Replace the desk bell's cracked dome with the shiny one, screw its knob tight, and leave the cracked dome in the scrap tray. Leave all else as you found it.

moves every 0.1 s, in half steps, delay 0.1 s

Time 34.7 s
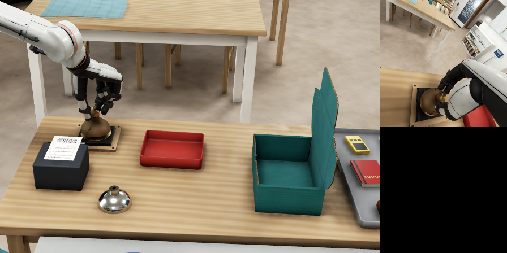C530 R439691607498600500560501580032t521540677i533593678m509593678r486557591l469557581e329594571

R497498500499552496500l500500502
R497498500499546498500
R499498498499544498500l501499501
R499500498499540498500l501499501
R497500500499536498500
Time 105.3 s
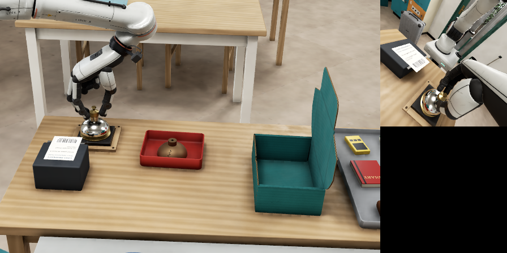C530 R439692607500600500402500478027t521541677i534589678m509591678r486560580l468559572e374612587

R496498501500396500500i499502500r500498509l501498508
R497498500498392501500l500499505
R497498500498390501500r500500505l500500504
R497498500500392500500r500500503l501500502
R497496500500392500500r500500503l501500502
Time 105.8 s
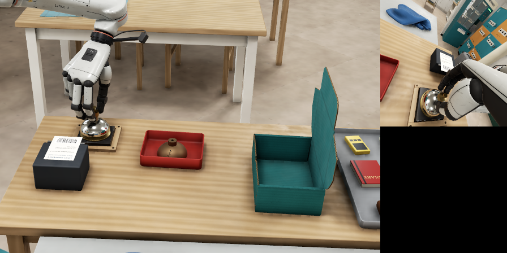C530 R439692607500600500465500406031t521540677i533592678m509593678r486558590l469557581e361605591

R497496500500392500500r500500503l501500502
R497498500502392499500r500500502l500499502
R494498499502396499500
R494498499502398499500l501499501
R496498498503400497500
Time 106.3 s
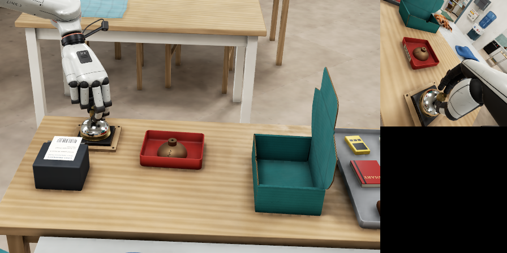C530 R439692607499600499560500420031t522540677i533592678m509593678r486557594l469556584e336596580

R496498498504402499500
R496498498504412499500
R497498500503428497500
R497496500503440497500
R499496498504450499500
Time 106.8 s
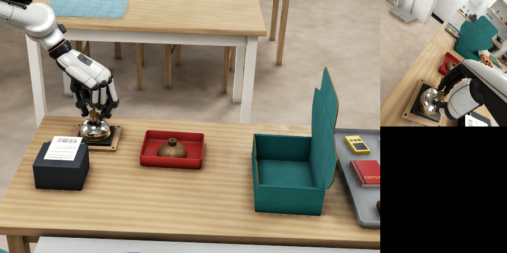C530 R439692608499600498599501489031t522540677i533592678m509593678r486557594l470555585e317594568

R500496497504456499500
R500498497504462499500
R499498498504464499500
R499498498504464499500
R499498498503464500500
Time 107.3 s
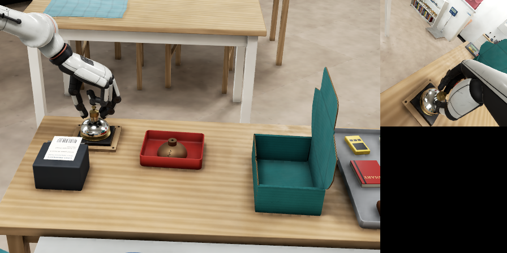C530 R439692608500600499596501529031t522540677i533592678m509593678r486557594l470555585e314594569

R499498498503462500500
R502498499503460500500
R502498499503456500500
R500498500503452500500
R500496500503448500500
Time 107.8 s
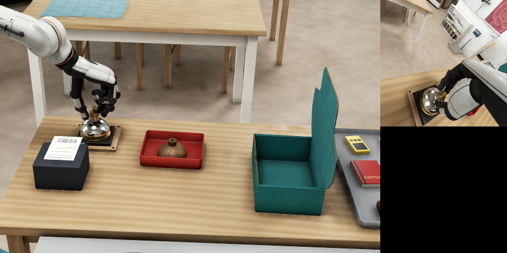C530 R439692607500600499580501559031t522540677i533592678m509593678r486557594l470555585e319594570

R500498500503442500500
R499500498504432502500
R499498498503424503500
R502498499503416503500
R500500500503412503500
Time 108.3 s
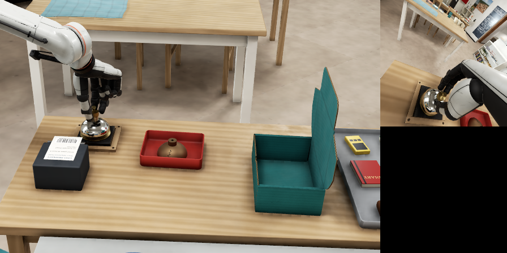C530 R439691607501600499524501597031t522540677i533592678m509593678r486557594l470555585e335595571

R499500498503408503500
R499498498501414504500
R500500500501428504500
R500500500500452503500
R499498498498476504500
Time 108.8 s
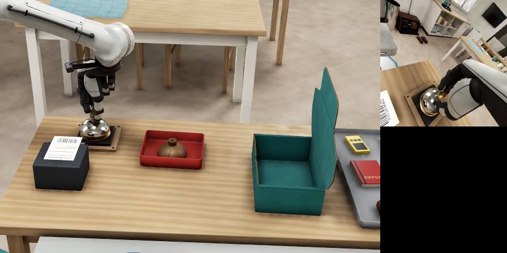C530 R439691607502600501454500589031t522540677i533592678m509593678r486557594l470555585e358602573

hold
hold
hold
R497498500500502500500t500505500i500496500m500495500
R497498500500504500500
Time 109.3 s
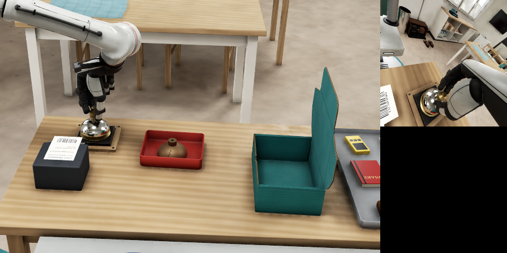C530 R439692607500600500445500584031t522540677i533592678m509592678r486557594l470555585e362603574

R499498498500504500500t500505500i500496500m500495500
R499498498500504500500t499500500i500496500m500495500
R497498497502504499500i500496500m500495500
R497498497502504499500i500496500m500499500
R497498497500504500500i500495500m500501500
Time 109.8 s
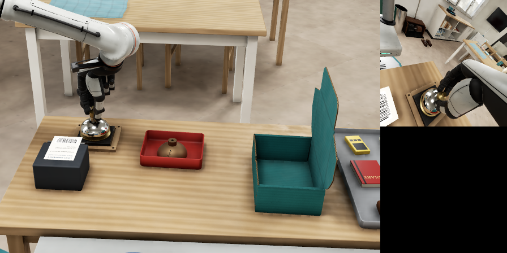C530 R439692607500600500448500585021t521544677i533586678m509586678r486557594l470555585e361603574

R499500498500508500500t501504499i500499500m500497499
R499500498500526500500t501509498i499498499m500495498r500500497l500501497
R499498498500548500500t501508498r500500496l501500496
R499498498499572498500t501508498i499497498r500500496l501501496
R497498500499588498500t501509498i499496498m500495498r500500496l501501496
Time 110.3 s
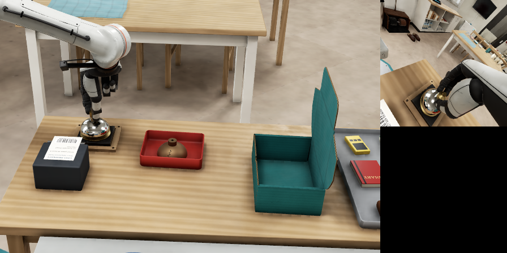C530 R439692607499600500473500596018t521546676i533585678m509585678r486557591l470556581e356601573

R497496500500594497500i499495498r500500496
R499498498500590497500t501511497m499494498r500501496l500501497
R499498498499582496500t501512497r500501496l500501497
R497498500499576496500r500501496l500501497
R497498500499566496500t500512497i499495499r499501496l500501497
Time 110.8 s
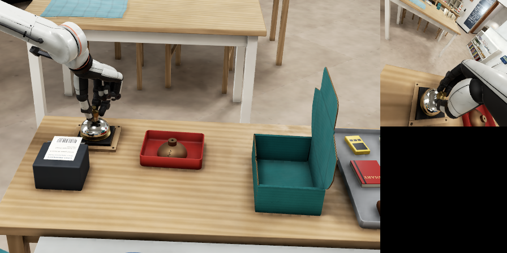C530 R439692607498600500547501588017t522546676i533585677m508584677r486558585l470558577e332595571

R499498498499560496500r499501496l500501497
R499498498499554498500
R499500498499546498500r500502498
R500500500497542497500
R499498498497540497500
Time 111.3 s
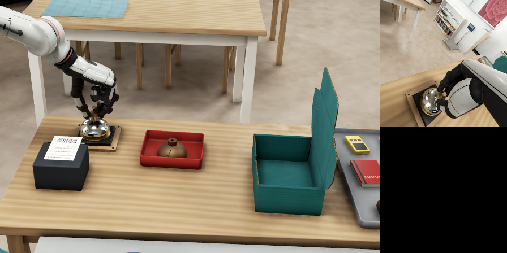C530 R439692607499600501588501548017t521546676i533585678m508584678r486560580l469559573e318594570

R499500498499536498500
R502500499500536500500
R502500499498536501500
R500500497497538500500
R500500497497542500500
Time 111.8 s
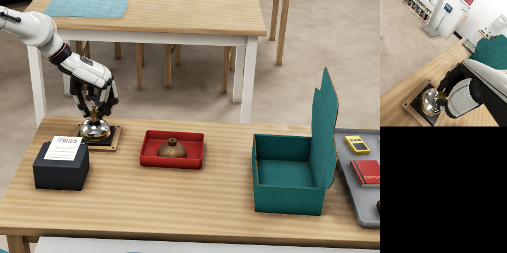C530 R439692608500600500599500515017t521546676i533585678m508584678r486560580l469559572e314594568

R500500497498548501500
R500500497498554501500
R500500497497562500500
R500500497497576500500
R502500496497590500500
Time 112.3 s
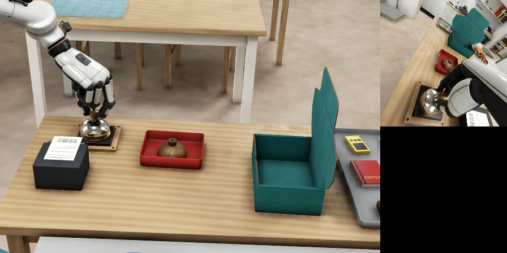C530 R439692608500600501593500463017t521546676i533585678m508583678r486560580l469559572e318594569

R502500496497600500500
R500500497497600503500
R502500499497604503500
R500500497498606504500
R500500497500606503500
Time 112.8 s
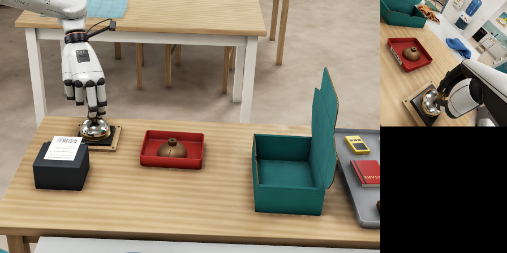C530 R439691608502600500534500406017t520545677i533584678m508583678r486560580l469559572e340597582

R500500497500606503500
R500500497500608503500
R500500497501608504500
R500500497503606503500
R499500498501606502500
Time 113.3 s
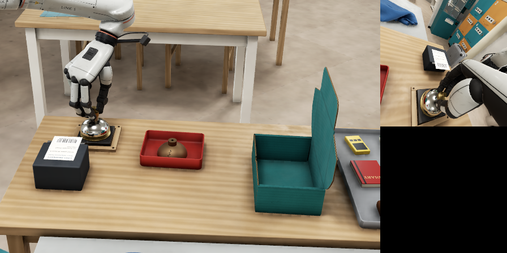C530 R439692608501600499430500428017t519546677i533584678m508584678r486560580l469559572e365607592

R499498498501602502500
R499498498504596502500
R497498497506584501500
R499498498504564499500
R499498498504542499500
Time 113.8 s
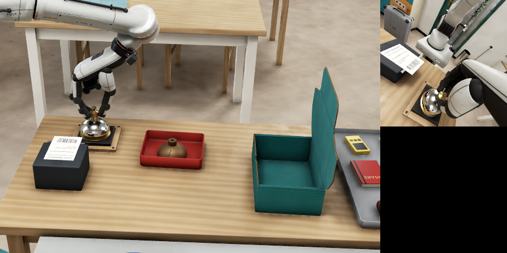C530 R439692607500600498400500508017t520546676i533584678m508584678r486560580l469559572e374612586

R499496498504520499500
hold
Rt501510497i500496498m501496498r499501499
Rt501508498i500497499m501497499
hold
Rt501506498i499497499m500497499
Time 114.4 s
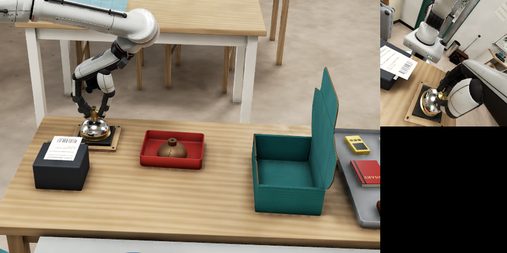C530 R439692608500600500402500521017t520546676i534585678m509585678r485561579l469559572e374611583

R499498498500498500500t500502499i500499499m500499499
R497498497500496500500t500499500i500500499m499500500
R497498497500496500500t500499500i500501500m500501500
R499498498500492500500t500498500i500502500m500502500
R499498498500476500500t500498500i500503500m500503500
R496498498500456500500t500495500i500505500m500507500r500499502l500499502
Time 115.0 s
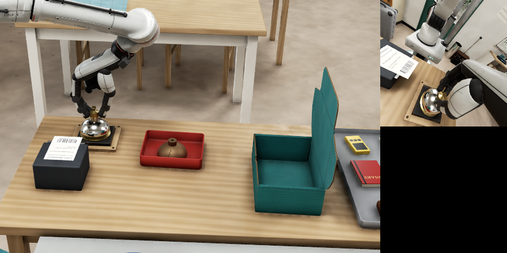C530 R439692607500600500402500519020t520544676i534586677m509586678r485561579l469559572e374612583

R496500498500432500500t501497500
R499500498500414500500r500497508l501497507
R499500498500402500500i499501501m500501500r500498506l501499504
R496498498499396498500i499501501l502497505
R496498498499392498500r500500503l501498504
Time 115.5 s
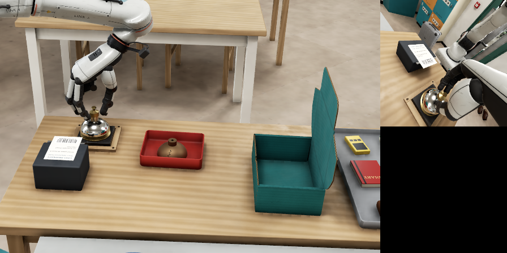C530 R439692607500600501412501453031t521541676i534592678m509593678r486558586l469556578e371611590

R499496498497392500500r500500503
R500498497497390500500r500500503l501500503
R499498498499392498500r500500503
R497498500502394499500r500500503l500501502
R497496500502394499500r500500503
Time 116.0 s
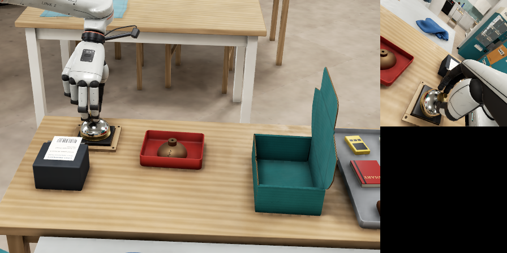C530 R440692607499600500485500401031t521540676i533592678m509593678r486558591l470554583e352601589

R497496500500394497500
R496498498503398497500
R496498498503400497500
R496498498503402497500
R497498500503414497500
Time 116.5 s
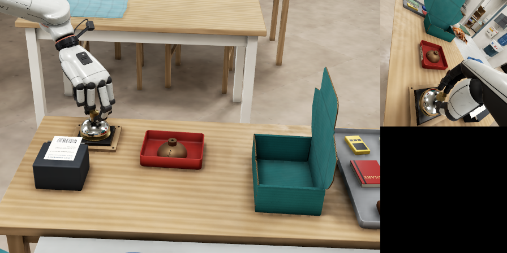C530 R439692607498600499581501441031t521540676i533592678m509593678r486557594l469555584e327594573

R499498498503428497500
R499496498503442497500
R499496498504450499500
R499498498504456499500
R500498497503460497500
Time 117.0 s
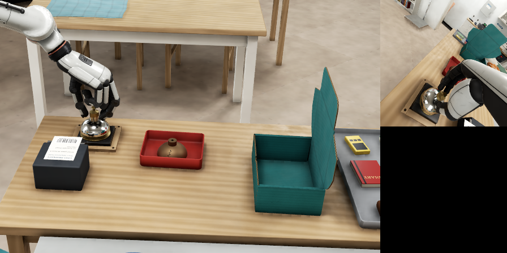C530 R439692608499600498600501503031t521540676i533592678m509593678r486557594l469555584e315594568

R499498498504462499500
R499498498504464499500
R502498499504464499500
R502498499503464500500
R500498497503462500500
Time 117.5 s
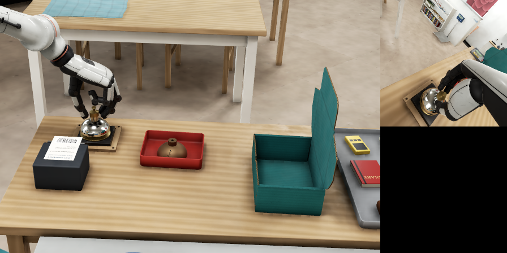C530 R439692608500600499592501539031t521540676i533592678m509593678r486557594l469555584e315594569

R499498498503458500500
R500498500503452500500
R500498500503448500500
R499500498503442500500
R500500497503434500500
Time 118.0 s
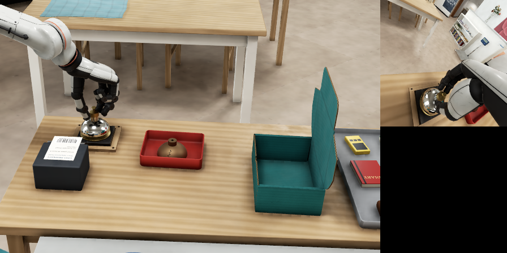C530 R439692608500600499567500574031t521540676i533592678m509593678r486557594l469555584e323594571

R502498499503424503500
R500500497503416503500
R499500498503410503500
R499500498501406504500
R499500498500412503500
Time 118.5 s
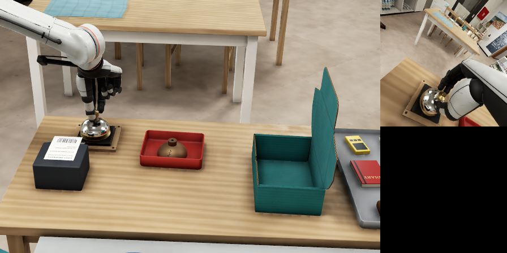C530 R439692607502600500508500600031t521540676i533592678m509593678r486557594l469555584e345597571

R499502498500430503500
R499500498499452506500
R499500498498476504500
R499500498
hold
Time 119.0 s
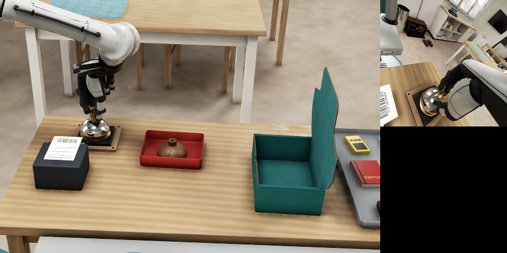C530 R439692607501600500445500584031t521540676i533592678m509593678r486557594l469555584e361603574

hold
R499498498501502502500t500504501i500494500m500494500
R499498498500504500500
R497498497500504500500t500505500i500494500m500494500
R496498498500504500500t500506500i500494500m500494500
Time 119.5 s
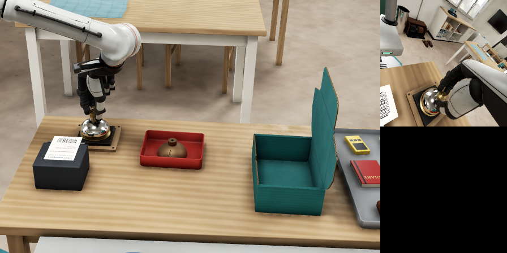C530 R439692607500600500446500584024t521543677i533588678m509589678r486557594l469555584e362603574

R497498497500504500500t500506500i500493500m500494500
R499498498500504500500t500502499i500498499m500499499
R499500498500504500500t501507498i499497498m500497498r500500498l501500499
R497500497500508500500t502511496i499495497m500495497r500500496l501501496
R499498498500526500500t502514496i499493498m500494497r500500496
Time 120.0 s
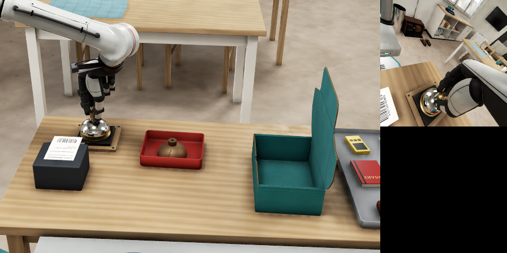C530 R439692607500600500449500586018t521545677i534585679m509585679r486557594l469555584e361603574

R497498500499548498500t502513496r500500496l501501496
R497496500499572498500i499492498m499493497r500500496l501501497
R497496500500588497500r500501496l501501497
R497496500500594497500i498493498m499494498r500501496l500501497
R499498498500590497500
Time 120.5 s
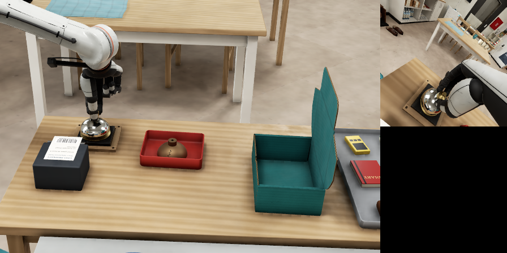C530 R439692607499600499499501600016t521546677i534584678m509584677r486558587l470557578e347597572

R499498498500582497500r500501496l500501497
R499498498499574496500
R499498498499568496500t502514496r500501496l500501497
R499498498497558497500
R499498498497552497500r499502498
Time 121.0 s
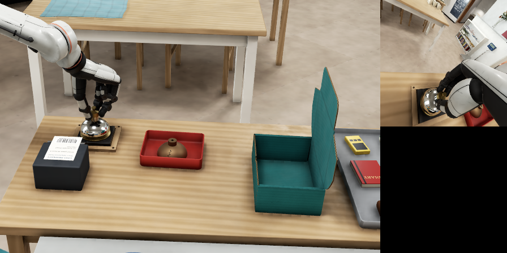C530 R439692607499600501568501573016t521546677i534584678m508584677r486559582l469559574e324594571

R499500498497546497500
R499500498499542498500
R499500498499538498500
R499500498497536500500
R500500500497536500500
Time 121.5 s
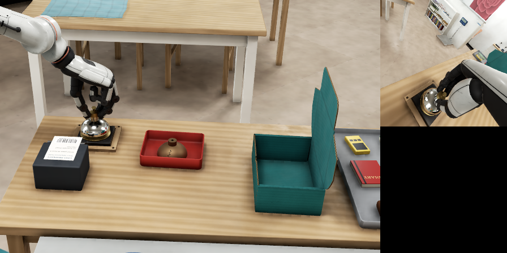C530 R439692607500600501593500538016t521547676i534584678m508584677r486561580l469559573e315594569

R500500497500538500500
R500500497500538500500
R500500497497542500500
R500500497497548500500
R500500497498554501500
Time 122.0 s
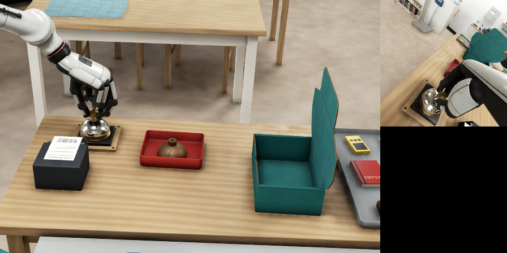C530 R439692608500600501600500502016t521547676i534584678m508584677r486561580l469559573e314594568

R500500497498562501500
R502500499497576500500t500513496m500496498r500501499
R500500497496590501500
R502500496496600501500
R502500496497600503500
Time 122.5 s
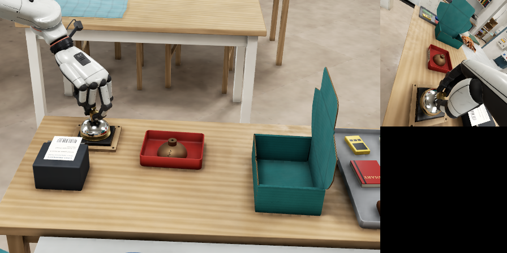C530 R439692608501600501580500440016t521546676i534584678m508584677r486561579l469559572e326594573

R500500497498602501500
R500500497500604503500
R500500497498606504500
R500500497498608504500
R500500500500606503500t504514497m500496499
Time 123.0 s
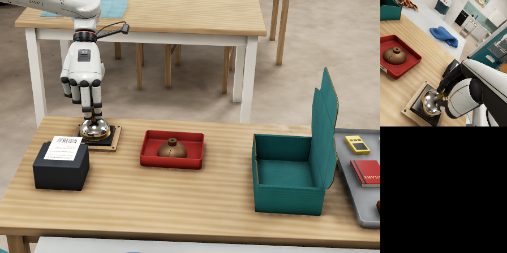C530 R439692607502600500505500400016t520546676i533583678m508584677r486561579l469559572e351600588

R499500498503608503500
R500498497503608503500
R500498497501606502500
R500500497503604500500
R499498496503598500500
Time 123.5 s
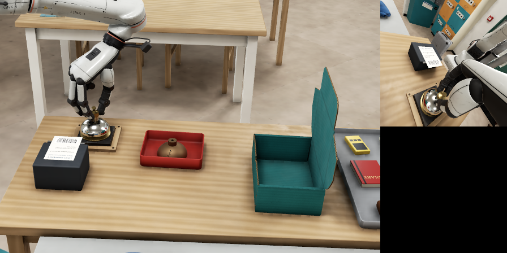C530 R439692608501600498412500452016t520546677i534583678m508584678r486561579l469559572e371611591

R499498496504584502500
R499498498504564499500
R499496498504542499500
R499498498504520499500
hold
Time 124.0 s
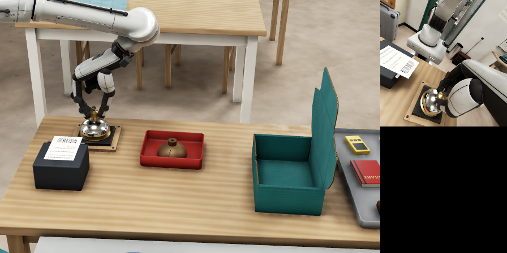C530 R439692607499600498402500519016t521546677i534584678m508584678r486561579l469559572e374612583

hold
hold
hold
hold
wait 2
R499498498500498500500t501507498i499496499m500498499
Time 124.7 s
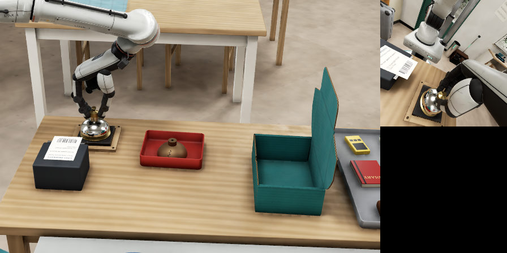C530 R439692608500600500402500521016t521547677i534584678m508584678r486561579l469559572e374611583

R499498498500496500500t499500500i500499500m500499500
Rt500499500i500501500m500501500
R499498498502494499500t500498500i500502500m500502500
R499498498502476499500t500498500i500502500m500502500
R497498500500454500500t500497500i500502500m500503500
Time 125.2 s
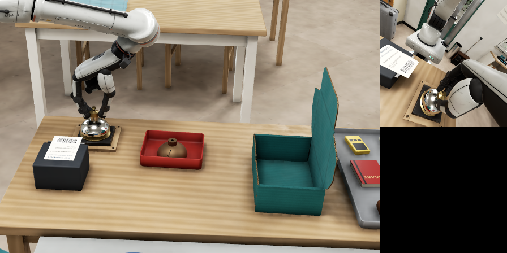C530 R439692608500600500402500518020t521545677i534586679m508586678r486561579l469559572e374612583

R497500500500432500500t500495499i500507499m500507499r500498505l501498504
R499500498500414500500i500506499m500506499l500498504
R497498497499402498500t501498500m500503500r500497509l501496505
R496498498497396500500i500501500r500499506l501499506
R497498500497392500500i500499500r500500505l501499505
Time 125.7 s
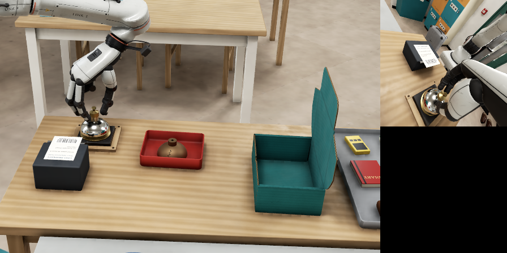C530 R439692607500600501417501444032t521540676i534593678m508593678r486558587l469555578e371611590

R499498498497392500500r500500503l500501504
R497498497499392498500r500500503l500500503
R497498497500390500500
R499496498500394500500r500499502l501500502
R499496498500394497500l501500501
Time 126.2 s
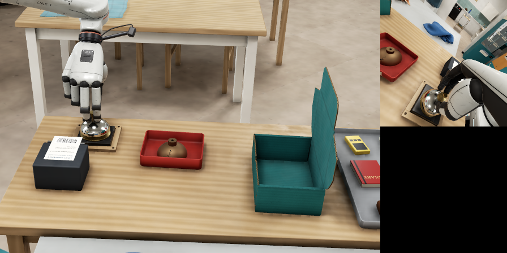C530 R440692607499600500495500400031t521540677i534592678m508593678r486558592l469556584e352601589

R497496500500394497500r500499501
R494498499502396499500
R497498500503400497500
R497498497503402497500
R496498498503414497500
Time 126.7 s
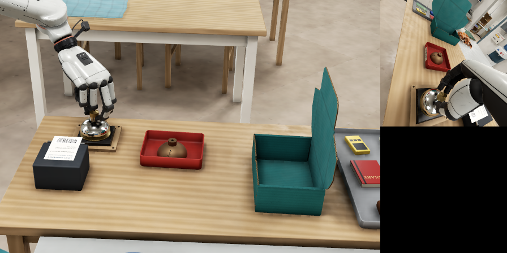C530 R440692608499600499581501441031t521540677i534592678m508593678r486557594l470556585e327594574

R496498498504430499500
R499496498503440497500
R500496497503450497500
R499498498504456499500
R499498498504460499500
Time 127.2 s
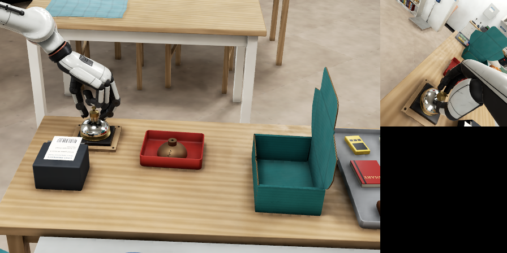C530 R439692608499600499600501503031t521540677i534592678m508593678r486557594l470556585e316594568

R500498497503462497500
R500498497503466497500
R499498498503466500500
R499498498503464500500
R500498497503460500500
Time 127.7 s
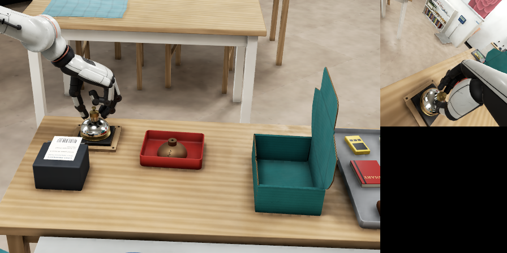C530 R439692608500600499592500538031t521540677i534592678m508593678r486557594l470556585e316594569

R502498499503456500500
R500500500503452500500
R500498500503448500500
R499498498501442502500
R499500498501432502500
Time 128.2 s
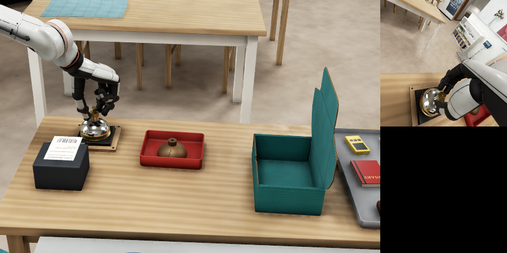C530 R439692608501600499567500574031t521540677i534592678m508593678r486557594l470556585e324594571

R499500498503424503500
R500500497503416503500
R500500497503412503500
R497500497501406504500
R499500498500414503500
